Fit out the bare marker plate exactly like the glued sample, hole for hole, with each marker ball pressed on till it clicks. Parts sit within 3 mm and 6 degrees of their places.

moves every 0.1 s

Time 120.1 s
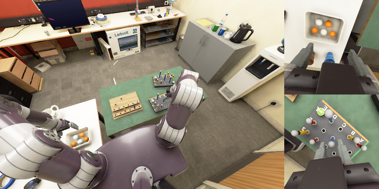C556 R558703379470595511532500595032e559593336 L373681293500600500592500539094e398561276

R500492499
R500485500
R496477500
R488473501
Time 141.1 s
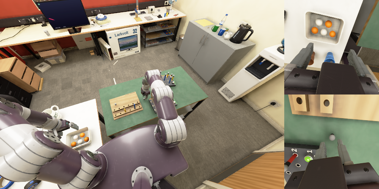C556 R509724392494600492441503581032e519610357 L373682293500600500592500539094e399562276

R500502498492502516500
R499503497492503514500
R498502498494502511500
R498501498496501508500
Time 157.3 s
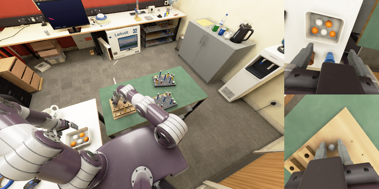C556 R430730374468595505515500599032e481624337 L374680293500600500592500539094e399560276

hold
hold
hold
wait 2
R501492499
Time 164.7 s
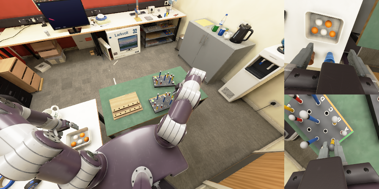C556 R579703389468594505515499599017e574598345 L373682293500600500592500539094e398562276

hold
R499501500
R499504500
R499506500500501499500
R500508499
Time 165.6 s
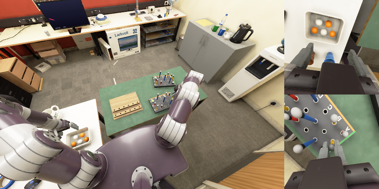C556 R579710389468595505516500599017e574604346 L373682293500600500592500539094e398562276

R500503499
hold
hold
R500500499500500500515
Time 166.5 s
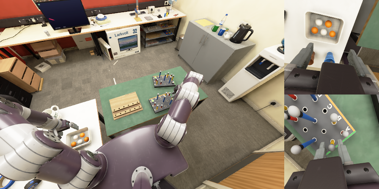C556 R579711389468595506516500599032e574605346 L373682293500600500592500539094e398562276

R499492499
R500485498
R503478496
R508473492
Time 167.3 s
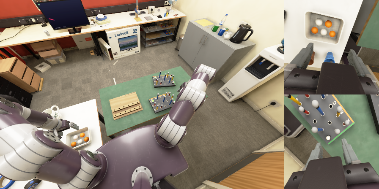C556 R588692381469595506516498599068e578587339 L373682293500600500592500539094e398562276

R517477483499500501526
R512484488
R506492493
hold
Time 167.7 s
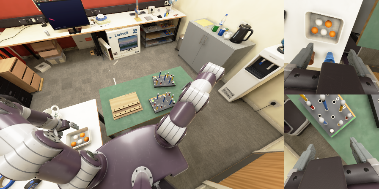C556 R594684376468595506516499599094e581582335 L373682293500600500592500539094e398562276

R500499498
hold
hold
hold
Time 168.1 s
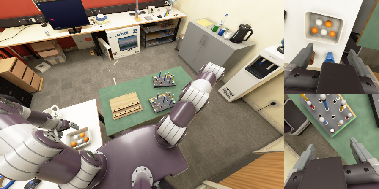C556 R594685376468595506516499599094e581582335 L373682293500600500592500539094e398562276

hold
hold
hold
hold
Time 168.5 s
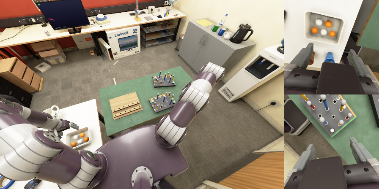C556 R594685376468595506516499599094e581582335 L373682293500600500592500539094e398562276

done
